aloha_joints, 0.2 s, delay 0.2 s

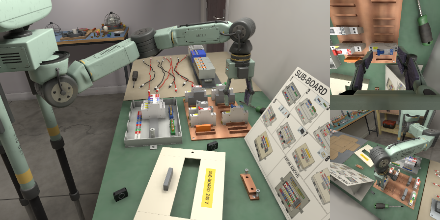R joints -38 103 86 69 -101 -98 58, 842 29 104, 0 0 -100, 100 0 0, 62. Torso joints 612. Base. Camera 587 -812 527, -1 88 -47, 100 -3 -6
[-0.669, 1.797, 1.506, 1.212, -1.763, -1.709, 1.005, 0.52, 0.612, 0.000, 0.000, 0.000]

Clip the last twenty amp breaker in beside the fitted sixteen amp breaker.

[-0.680, 1.767, 1.542, 1.244, -1.749, -1.661, 0.993, 0.52, 0.613, 0.000, 0.000, 0.000]
